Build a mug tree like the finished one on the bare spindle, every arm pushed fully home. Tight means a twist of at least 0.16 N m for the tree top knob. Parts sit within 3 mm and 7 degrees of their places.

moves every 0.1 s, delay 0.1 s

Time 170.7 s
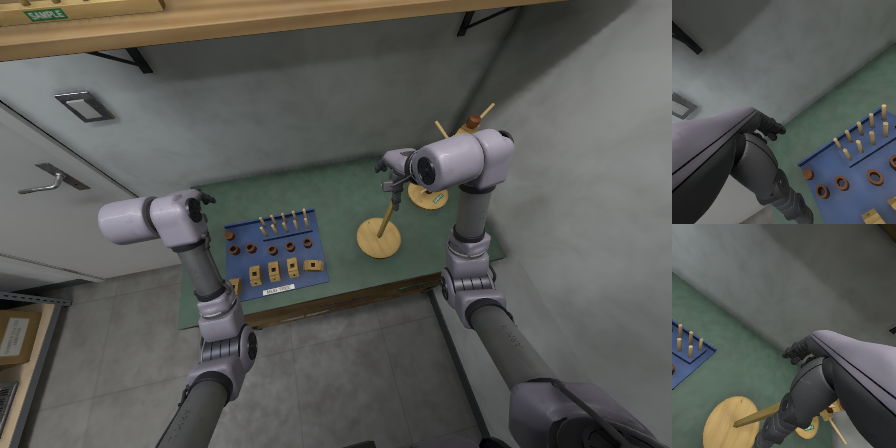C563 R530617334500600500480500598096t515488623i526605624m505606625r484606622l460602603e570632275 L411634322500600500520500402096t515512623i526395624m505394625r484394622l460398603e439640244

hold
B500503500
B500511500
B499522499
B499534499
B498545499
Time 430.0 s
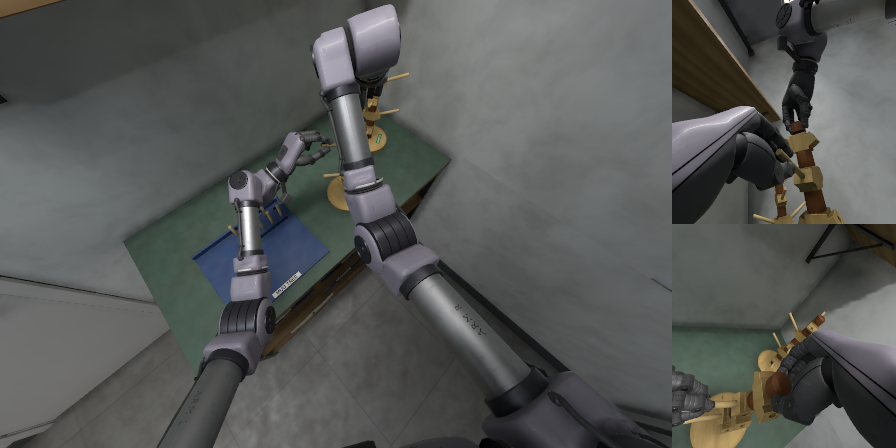C563 R514596373500600501511499599022t514528623i522567625m505563625r488543556l472540550e522597286 L493615362586528543492590457001t515461623i522440626m505449625r488457556l472460551e454629253

R499491501500499500500 L470498487494498508500t500510500i501492499m500485500r500502505l500501504
R500489501500496500500 L470504489492497511500t500510501i501492499m500485500r500501505l501503505
R501490501500490500500 L467509491490496514500t500506501i500497500m500490500r500501505l501502506
R500493501500475500500t503528490 L467513492488494515500i500501500m500497500r500501506l500501505
R500496500500460500500 L469515493488493515500t500501500
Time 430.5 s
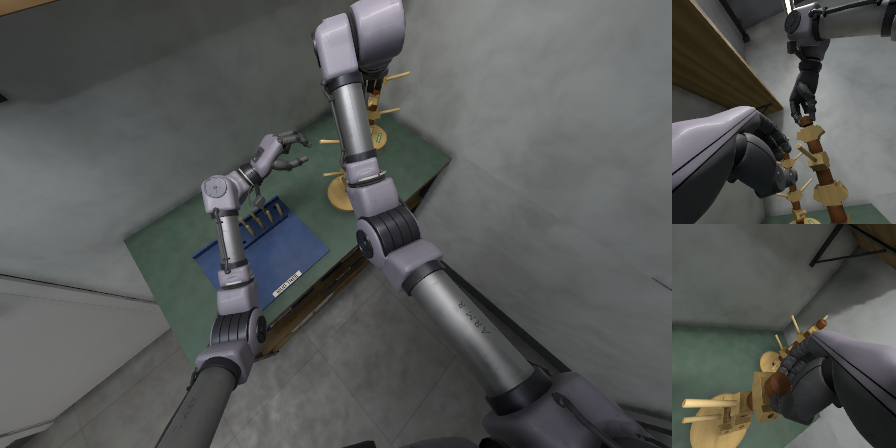C563 R514593374500600499504501600022t515527624i522568625m505563625r488543556l472540550e523594287 L477616356578546542480583447023t515471624i522432625m505434625r488459561l473462555e448634248

R501496500500453500500 L473518493488493515500r500501504l500500502
R501496500501451501500 L474520494489494515500l500500501
R500496500500450501500 L474522495489494515500
R500498500500450501500 L475522495488494515500
R500497500500450501500 L476522496488493515500
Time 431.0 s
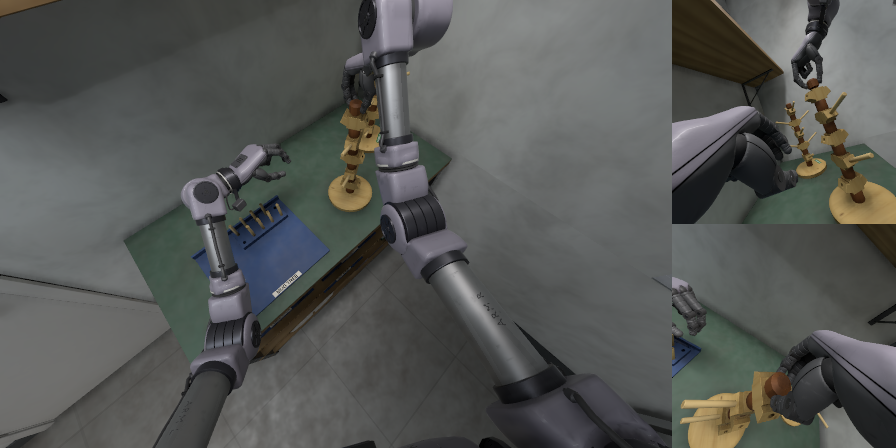C563 R513592373501600500433501574022t514527624i522567625m505563625r488543556l472540550e535591293 L462626353558572538468563429023t515472624i522434625m505434625r489460566l473462559e445636246

R501497500500453501500 L478521496489493515500
R501499500500466501500 L478522496489494515500
R501501500500481501500 L478523495488494515500
R500504499500492500500 L476524495488493515500
R500505499500497500500t502523493i499486496m500490496 L476525495488493515500
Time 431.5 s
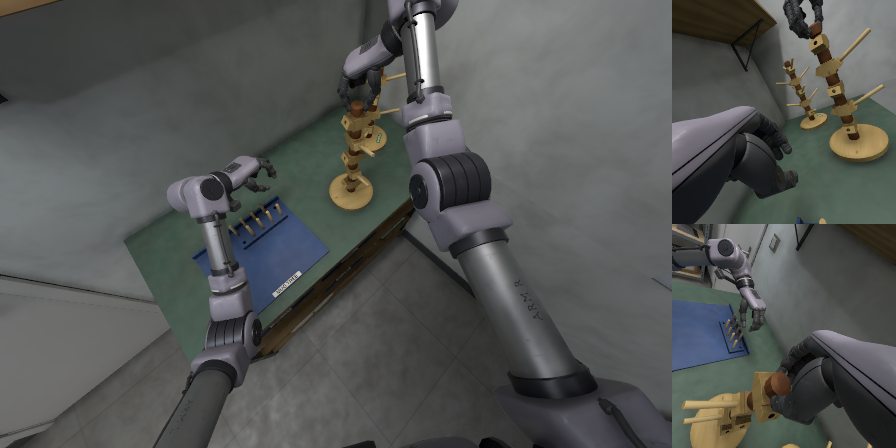C563 R514593373500600500401500515022t514527624i522567625m505563625r488543556l472540550e543572298 L449639350533591526464538415023t515472624i522434625m505434625r489460566l473462559e446635247

R500504500t501509498i500495499m500496499 L476526495488493515500
R501502501t500499500i500501500m500501500 L477526495489493515500
L482521496491495512500
R500499500i500501500 L486515496493496509500
Rt501500500i500501500m500501500 L491508497496498506500
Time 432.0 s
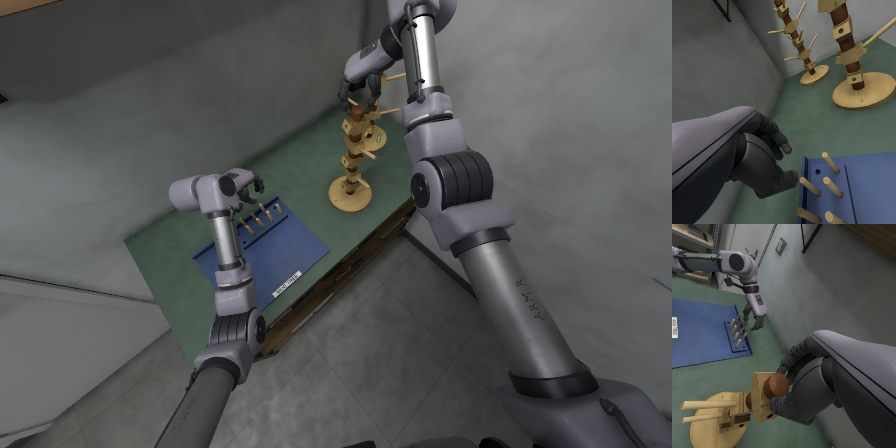C563 R514595373500600500401500513026t513525624i522569625m505564625r488543556l472540550e543572298 L436652346507599510468512406023t515472624i522434625m505434625r489460566l473462559e448633248

Rt501499500i500503500m500503500
Rt501495500i501506500m500508500r500499502l500499502 L500501500
Rt501492500i501508500m500511500r500499505l501498505
Rt502492500i501505500r500499505l501498507
Rt501497500i500502500r500499505
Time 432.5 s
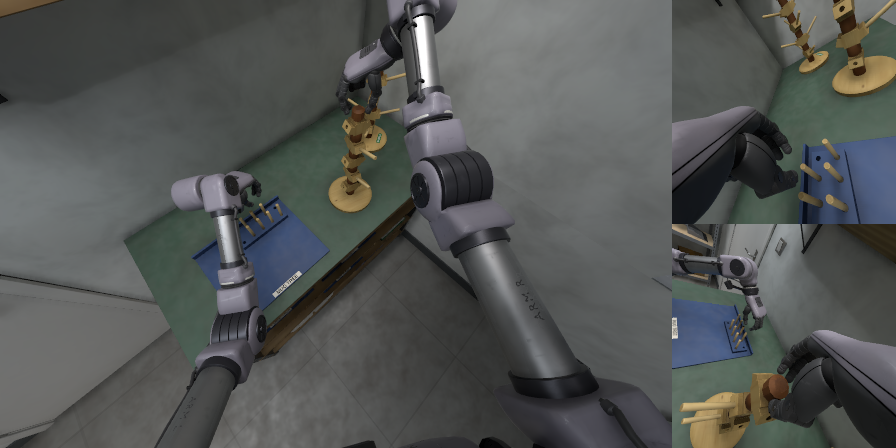C563 R514594373500600500401500513037t514520624i523574625m505571625r488542558l473539552e543572298 L434654345502600507470507405023t515472624i522434625m505434625r489460566l473462559e449633249

Ri500499500r500499505l500500504
Rt500502500r500498504
Rr500499503 L500499501
Rl500500501 L500499502
hold
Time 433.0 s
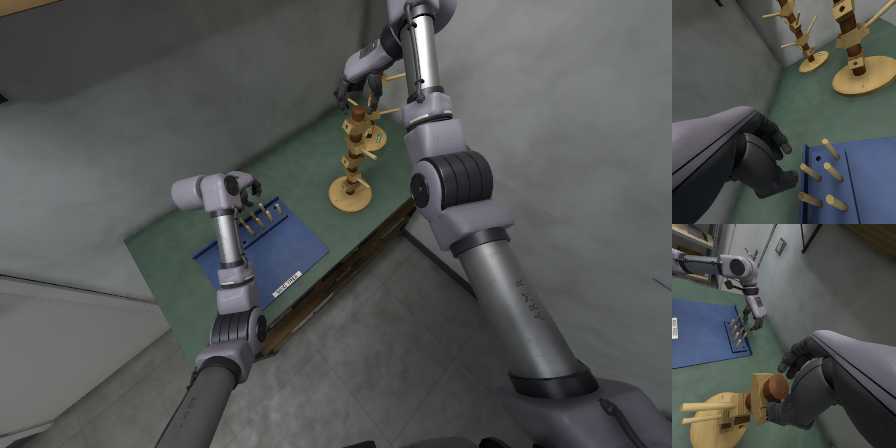C563 R514595373500600500401500513043t515517624i523576625m505575625r489540565l473538559e543572298 L434654346502600507470507405023t515472624i522434625m505434625r489460566l473462559e449633249

hold
L501501500
L503510500
R500500500500503500500 L504520500
R500500500500515500500 L505525500
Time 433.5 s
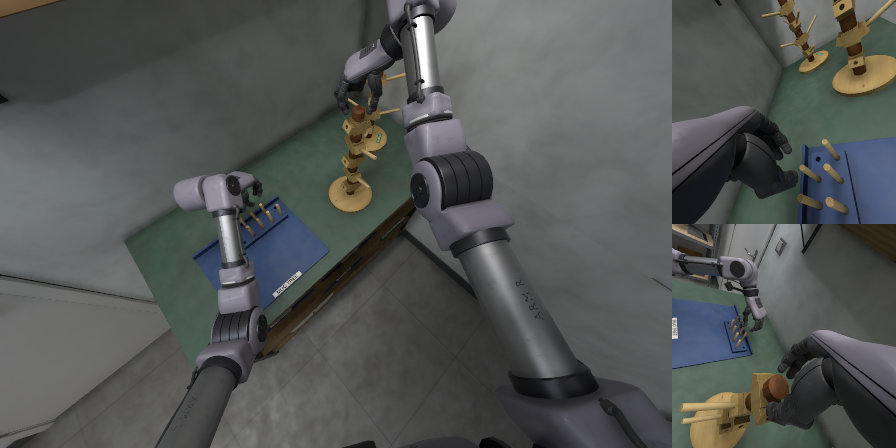C563 R514594373500600500401500513042t515518624i523576625m505575625r489540566l473538559e543572298 L434656346502600507470507405023t515472624i522434625m505434625r489460566l473462559e449633249

R500501500500529500500 L504524500
R499501500500538500500 L503522501t500498500m500501500
R499500500500545500500 L501522501t500496500i500503500m500504500
R499500500500550500500 L501519501t500496500
R499500500500554500500 L500512501t500496500i500504500m500504500
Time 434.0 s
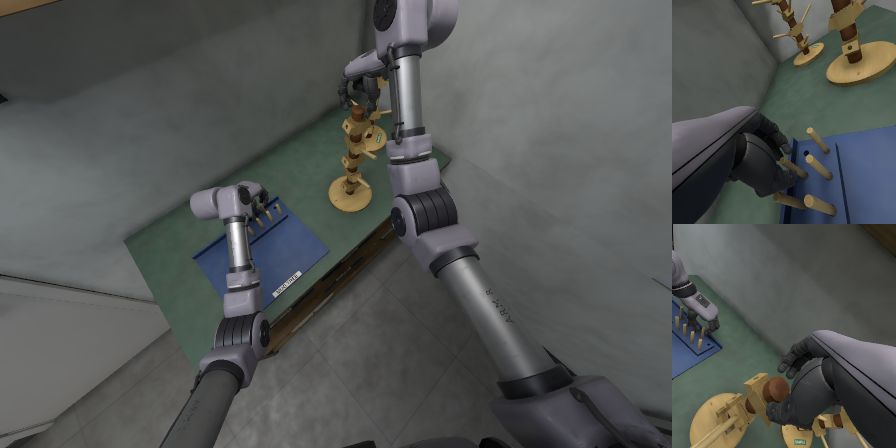C563 R514594373500600500425500566042t515518624i523576625m505576625r489540566l473538559e538590294 L436668346502600507469507405019t515470624i522435625m505436625r489460566l473462559e451635246

R499500500500556500500 L500505500t500496500i500504500m500504500
R500500501500555499500 Lt500496500m500504500
R500500501500549499500 Lt500496500i500504500m500504500
R499499501500531499500 Lt500496500i500504500m500504500
Lt500496500i500504500m500504500
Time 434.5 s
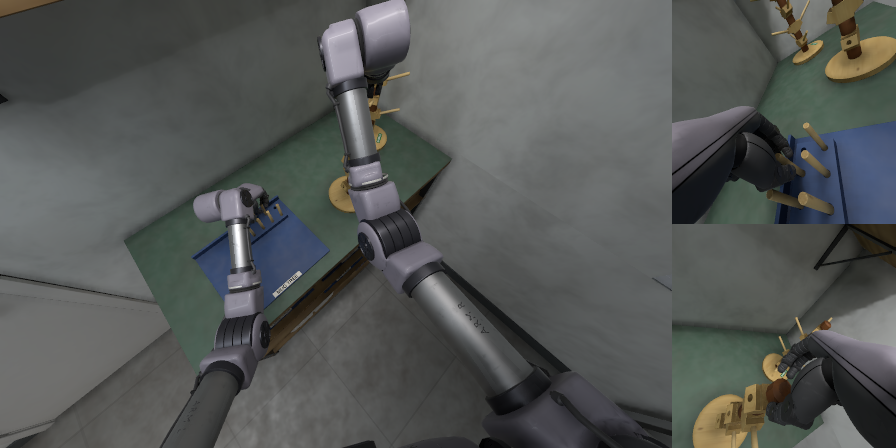C563 R514595373499600500508500600043t515518624i523576625m505576625r489540566l473538559e524596287 L436670346502600507470507405007t515464624i522441625m505442625r489460566l473462559e451636246

Lt500496500i500504500m500504500
Lt500499500i500501500m500499500
R500500500500500499500 Lt501493498i500502499m500502499r500500499
Lt502487495i500505498m500505497r500500497l500500498
Lt502483493i499508497m500508496
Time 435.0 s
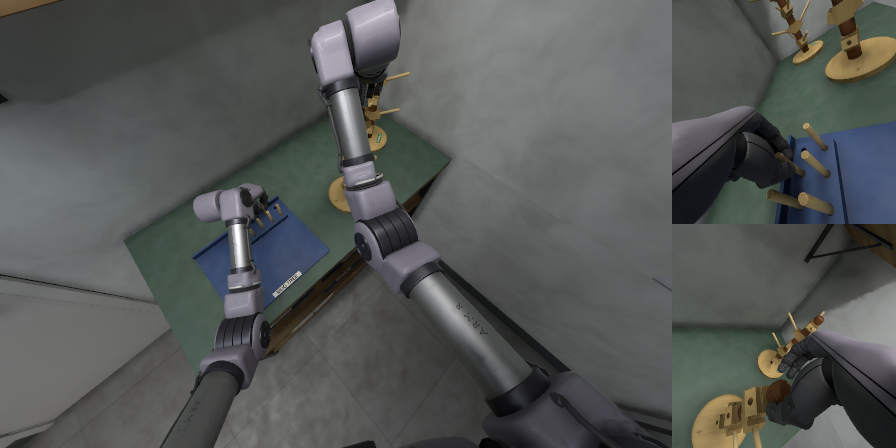C563 R513594373500600500512500599043t515518624i523576625m505576625r489540566l473538559e522595286 L436670346502600507470507405003t515462624i521443625m505444625r489460566l473462559e451636246

Lr500500497l500500497
R501501499t500502500i500498500m500498500 L500498500i499510497m500507497r500500497
R502501497t500505500i499495500m500495500 L500489500i499510496l500500498
R503501495 L500480500t501487495r500500497l500500498
Rt500504500i499495500m500495500 L500474501r500499497l500500498
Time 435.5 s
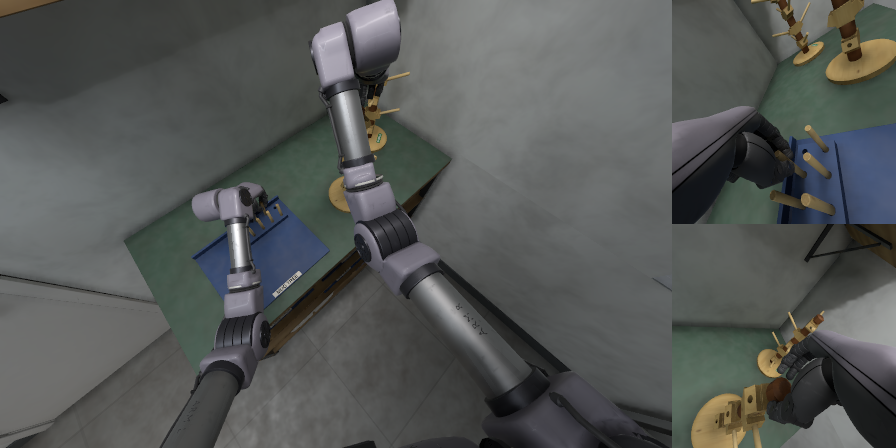C563 R514595373500600500512500599037t515520624i523573626m505573625r489540566l473538559e522596286 L436667346502600507470507405000t515459623i521443625m505446624r489460561l473462556e451635246

Rt500503500i499494500m500495500 L502475502500500498500
R500500500t500503500i499494500m500495500 L510479508502501494500t501486495i499509497r500499497l500499498
Rt500504500i499494500m500495500 L517483514504501489500
Rt500499500i500499500m500495500 L524486518506502485500
Rt500507499i500495499m500497499 L528488518507503482500r500499499l500499498
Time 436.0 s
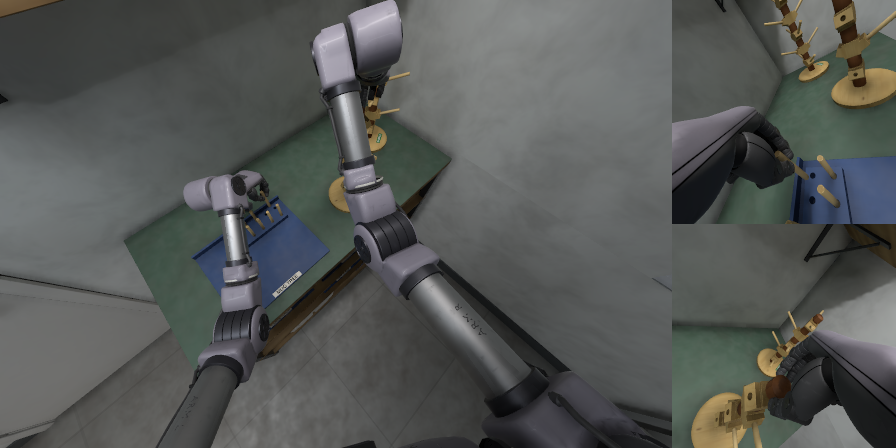C563 R514595372500600500512500599028t515523625i522567626m505566626r489540566l473538559e522596286 L441656351512599510470514406000t515460624i521443625m505446624r488459557l473461553e450633249

Rt501519495i499490497m500493497r500500497l500500498 L530492516508503481500
Rt503531490i499484495m500488494 L530497513508502481500
R500503499t503531489i499484494m500487494r500500497l500500497 L529502509508502481500
R500505499t503531489i499482494m500485494r500500497 L529506506508501481500
R500507498l500500498 L528507504508501480500
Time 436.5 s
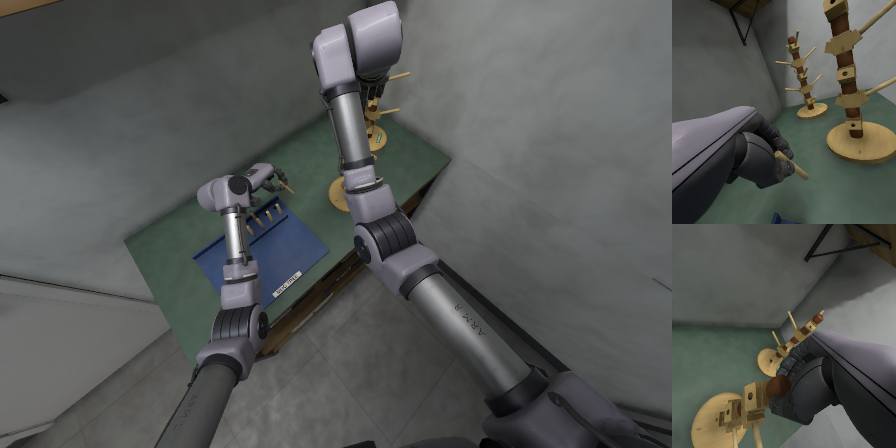C563 R514595372500600500512500599024t515526624i522566625m505565625r489540563l473538557e522597286 L458653358544587522473535410000t515460624i521443625m505446624r488458556l472461551e450632250

R500509498r500500497l500500498 L528507502507500480500
R500510498t504530489r500501497l500500498 L527507500506499480500
R500511498 L529508498506499481500
Rr500501497l500501498 L531508497505499480500
R500511498 L532508497504498481500
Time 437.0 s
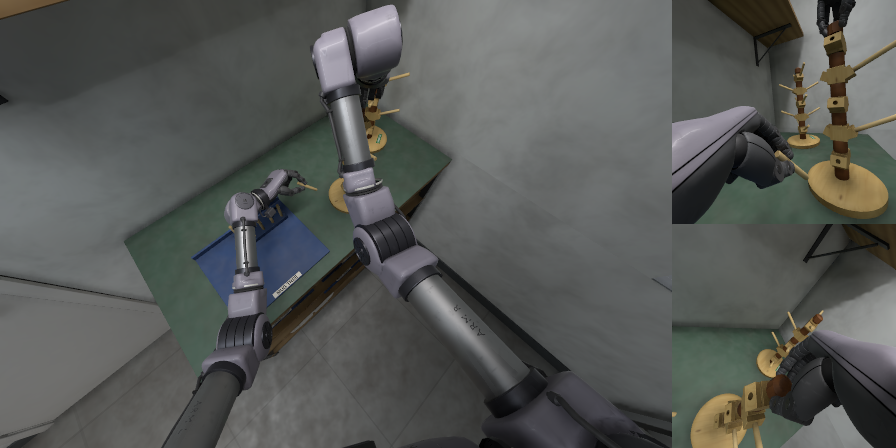C563 R514595372500600501512499599024t515526624i522566625m505565625r488541558l473538554e522598285 L473656359570565531489552415000t515460624i521443625m505446624r488458556l472461551e452636245

L532508498503497483500
Rr500501499l500501498 L531509500502498487500
L522507502501499492500
L512505502
hold
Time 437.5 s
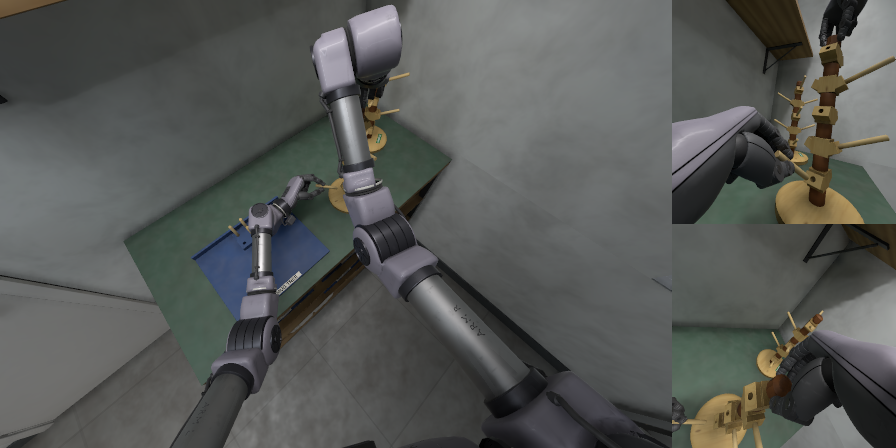C563 R514595372500600501512499599024t515526624i522566625m505565625r488543556l472540551e521598285 L488659360582546535505556417000t515460624i521443625m505446624r488458556l472461551e456637244

L502501499
hold
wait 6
L499502497
Li499510496r500499500l500499500
L500502497
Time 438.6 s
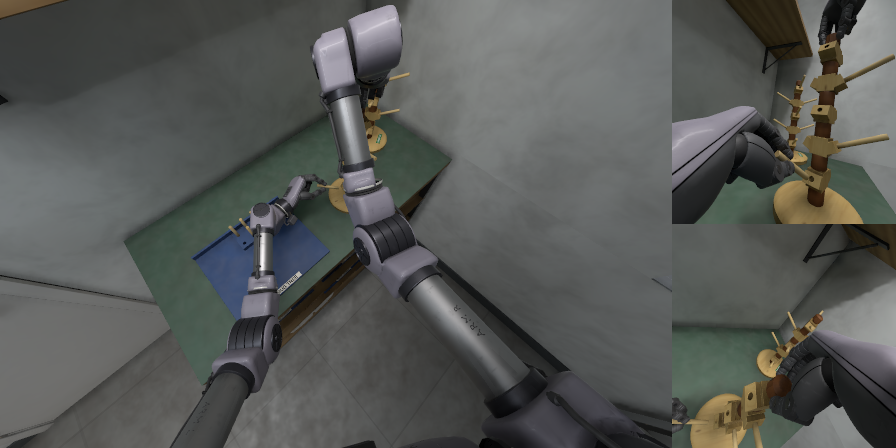C563 R514595372500600501512499599024t515526624i522566625m505565625r488543556l472540551e522598285 L488659360582546535505556417000t515460624i521443625m505446624r488458556l472461551e457636244

hold
hold
Rt505530489l500501499 L501501499
L506504500501498499500
L511508501503497497500
L512509501
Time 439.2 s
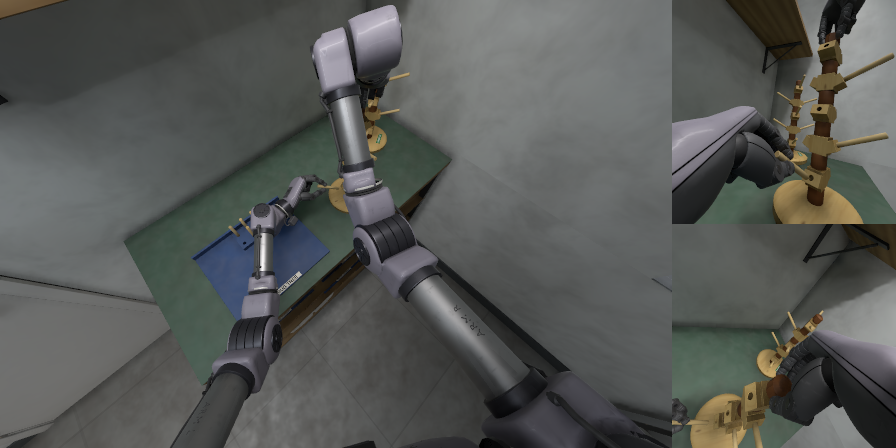C563 R514595372500600501512499599024t515526624i522566625m505565625r488543556l472540551e522598285 L489660360581545536505556418000t515460624i521443625m505446624r488457556l472460551e457637244

L508505502
L505502501
L503502500
L501501500
hold
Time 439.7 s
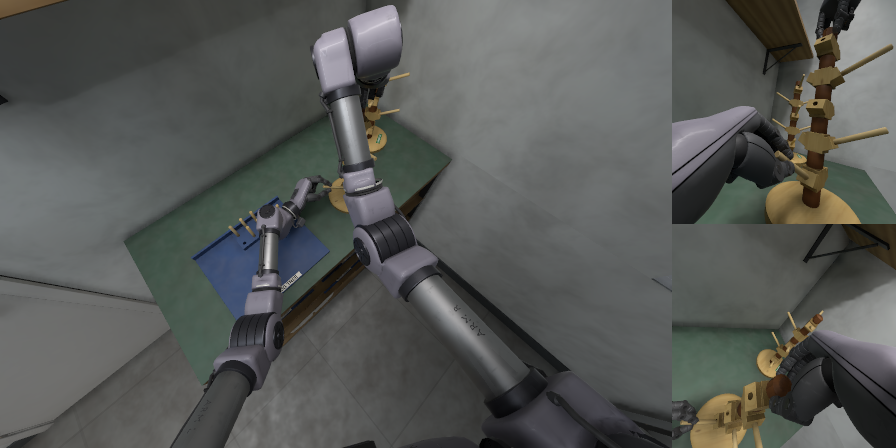C563 R514595372500600501512499599024t515526624i522566625m505565625r488543556l472541550e522598285 L493662361582543539508558419000t515460624i521443625m505446624r488457556l472460551e458635246

L501501500501499500500
L501502499501498499500
L502504496504495497500
L503506492506493496500
L504508491506493496500
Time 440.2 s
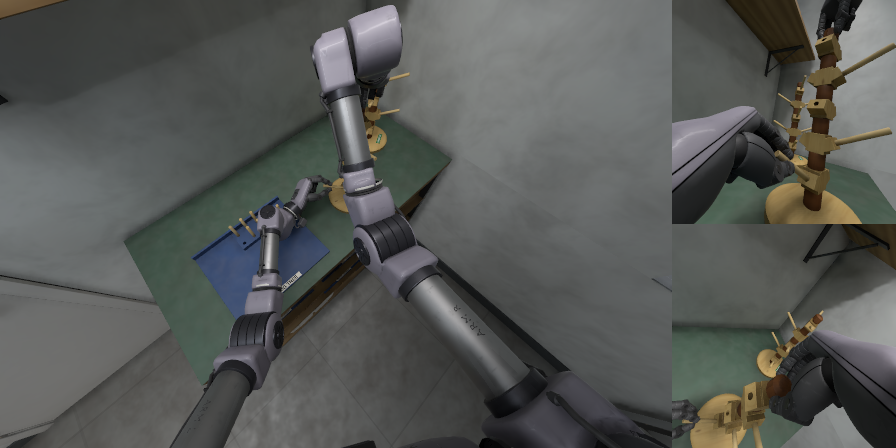C563 R514595372500600501512499599024t515526624i522566625m505565625r488543556l472541550e522598285 L494662362581540542512560421000t515460624i521443625m505446624r488457556l472460551e458635245

L503506494505495496500
L501504497
hold
hold
hold
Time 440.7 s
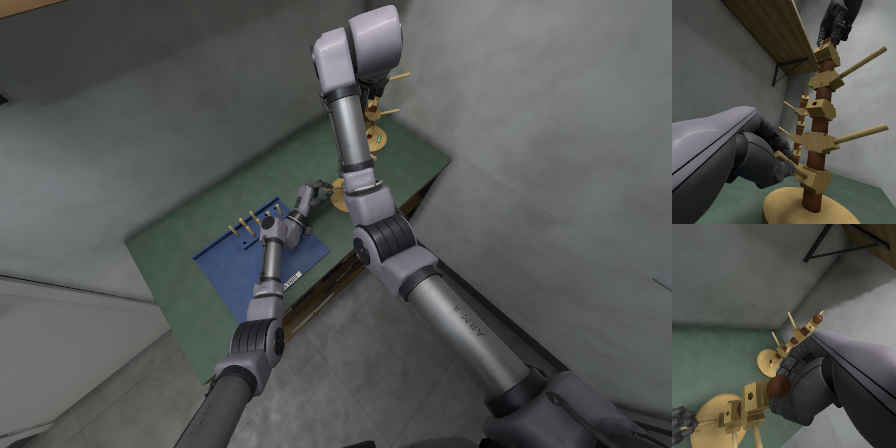C563 R514595372500600501512499599024t515526624i522566625m505565625r488543556l472541550e522598285 L495664360580533551521564426000t515460624i521444625m505446624r488457556l472460551e458638243

L502502499
L504502500
L505503500
L505503500t500487495i499510496m500505498
L504503500
hold
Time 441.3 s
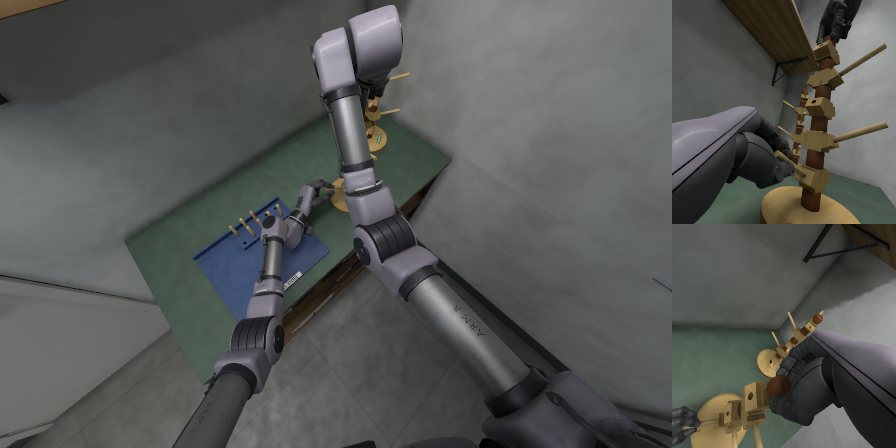C563 R514595372500600501512499599024t515526624i522566625m505565625r488543556l472541550e522598285 L496665361580533551521564426000t515460624i521444625m505446624r488457556l472460551e458637244

hold
L505502498
hold
L504502499
hold
hold
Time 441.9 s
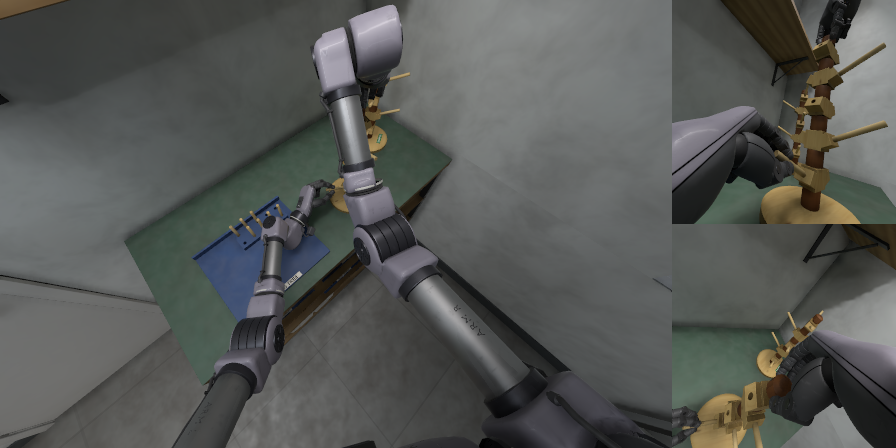C563 R514595372500600501512499599024t515526624i522566625m505565625r488543556l472541550e522598285 L496665361579533551521565426000t514459624i521444625m505446624r488457556l472460551e458636244

hold
L502501498t501493498i500505498m500503499
L501500497t501500500i500501500m500501500
L500500497t500501500i500499500m500499500
L499499497
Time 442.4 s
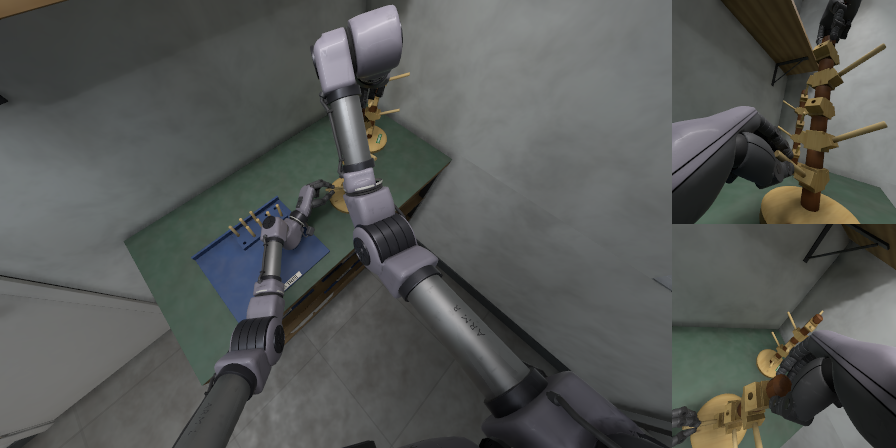C563 R514595372500600501512499599024t515526624i522566625m505565625r488543556l472541550e522598285 L496665361580533551520564426002t515461624i521442625m505445625r488457556l472460551e458637244

L490495493t499500500i500499500m500499500
L479490487499500501500t500501500m500498500
L468488484498501507500t500505500i500496500m500495500
L463488484496503513500t501510500i501491500m500490500r500502504l500501504
L461489487493503516500i501493500m500492500r500503506l501503505
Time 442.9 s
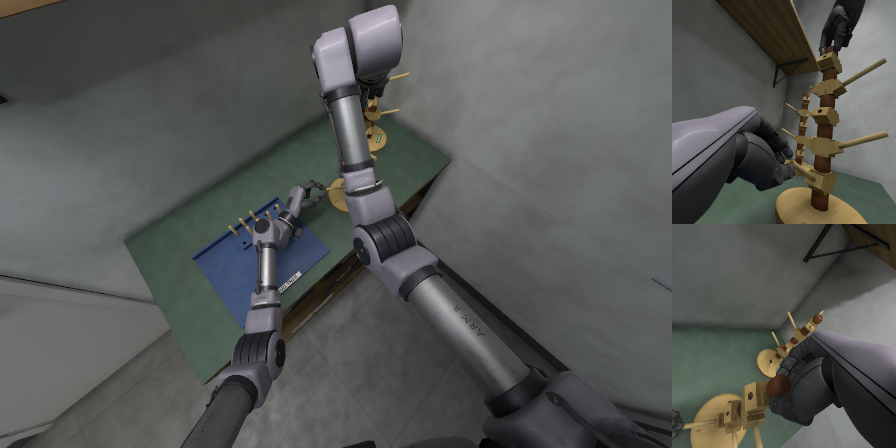C563 R514595372500600501512499599024t515526624i522566625m505565625r488543556l472541550e522598285 L486661356578539549516564425009t514464624i522440625m505441625r488457556l472460551e458642237

L461490488491501518500t501506500i500497500r500503507l501502506
L464493490491501518500r500501506l500501504
L465494490491501518500r500500504l500500503
L466495490491501518500l500500502
L467495490491501518500r500500501
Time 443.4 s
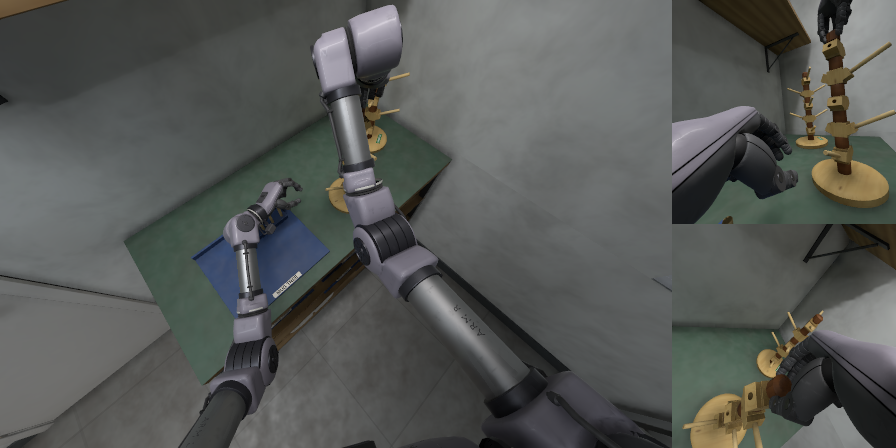C563 R514595372500600501512499599024t515526624i522566625m505565625r488543556l472541550e522598285 L467657351563567539495554416022t515472624i522435625m505435625r489460565l473462558e454644234

L467496490490501518500r500500501
L468495490490501517500l500500501
L468496489491501517500
L467496489491501518500
L468497489490501518500
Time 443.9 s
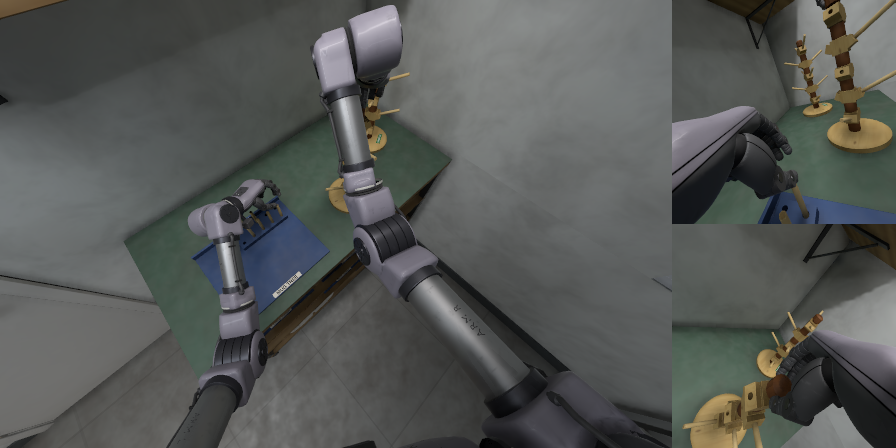C563 R514595372500600501512499599024t515526624i522566625m505565625r488543556l472541550e522598285 L448655346538589526479536409022t515472624i522435625m505435625r489460566l473462560e449642237

L468498489490501518500
L467498489491501517500
L467498489491500517500
L473498490492500514500
L480498492494500511500
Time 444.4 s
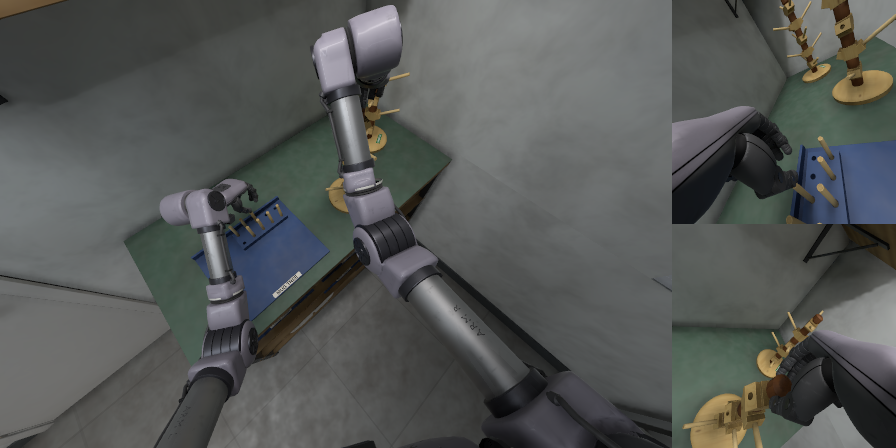C563 R514595372500600501512499599024t515526624i522566625m505565625r488543556l472541550e522598285 L431654340510599510471513405022t515472624i522435625m505435625r489460566l473462560e444638242

L489499495
L497500497498500502500
hold
hold
L500501499
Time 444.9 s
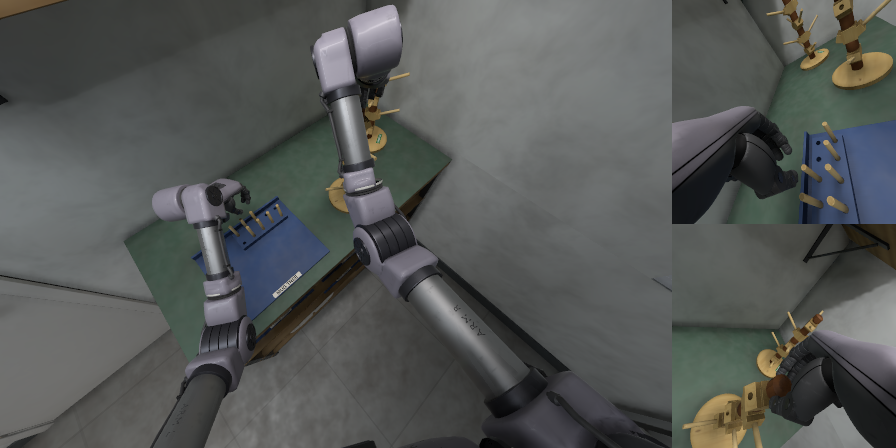C563 R514595372500600501512499599024t515526624i522566625m505565625r488543556l472541550e522598285 L426654339503600506470507405022t515472624i522435625m505435625r489460566l473462560e443637244

hold
L500503499
L503511498
L505522498500500501500
L506529498
L505532498t500499500i500502500m500501500
L503529499501500500500t500496500i500505500m500504500
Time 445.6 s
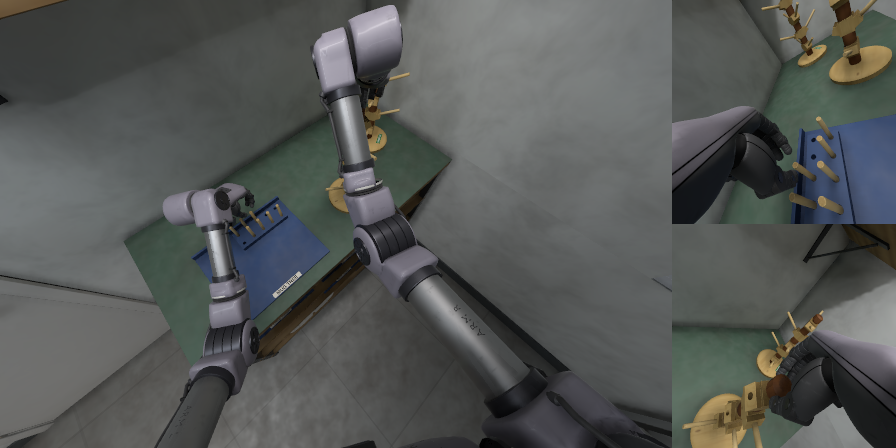C563 R514595372500600501512499599024t515526624i522566625m505565625r488543556l472541550e522598285 L428661339502600506470506405022t515472624i522435625m505435625r489460566l473462560e445638242

L501523499
L500513499t500496500i500505500m500504500
Lt500497500i500505500m500504500
Lt500497500i500505500m500504500
Lt500497500i499506500m500504500
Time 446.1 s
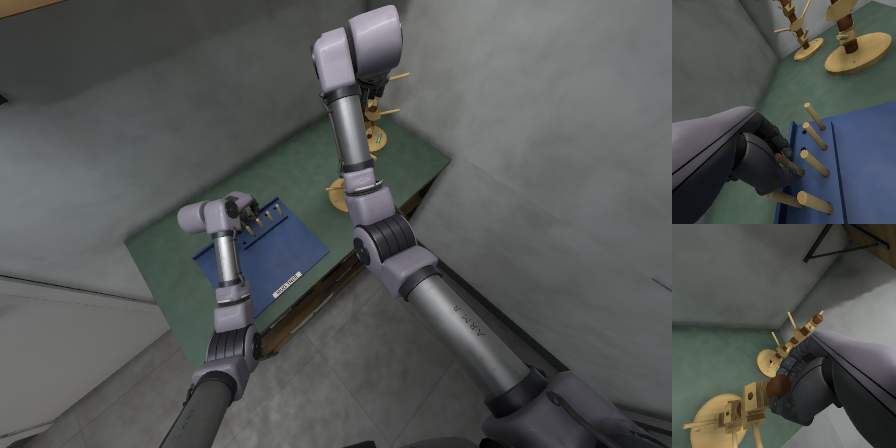C563 R514595372500600501512499599024t515526624i522566625m505565625r488543556l472541550e522598285 L429670339502600507470507405012t515467624i521441625m505439625r489460566l473462560e445640239

Lt500497500i499506500m500505500
Lt500497500m500505500
Lt500496500m500505500
Lt500497499i500503499m500501499
L500500498t501491497i500505498m500503498r500500498l500500498
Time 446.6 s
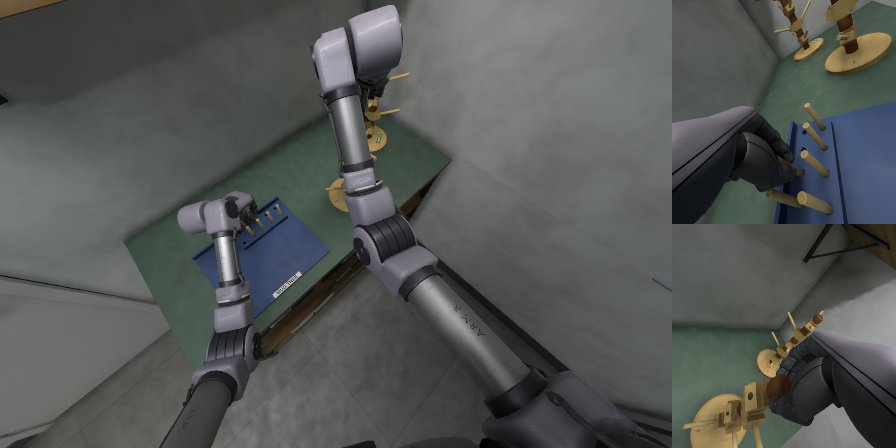C563 R514595372500600501512499599024t515526624i522566625m505565625r488543556l472541550e522598285 L429670339502600507470507405003t515465625i521448626m505445626r489460566l473462560e446640239

Rt506530490 L500492498t501485494i499508496m500506496r500500497
L500483498t502484494i499508497m500507496l500500497
L500476499t502484494m500509495r500500497
L501473499500501499500t502486495r500500497l500500498
L506470503503503496500m500510495l500500498
